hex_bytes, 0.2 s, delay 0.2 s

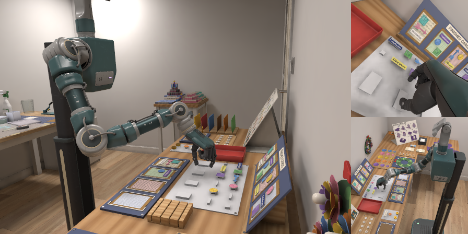R 94 381 901, -4 100 1, 93 4 -36, 26, tips 15 18 124, 15 76 126, 6 44 74, -10 40 66, -21 39 59. Base. Camera 420, -1 21 98, 100 4 0

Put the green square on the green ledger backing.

881A3C80D7C77EC7FFB9F800800800800800800800800800800800800800800800800800800
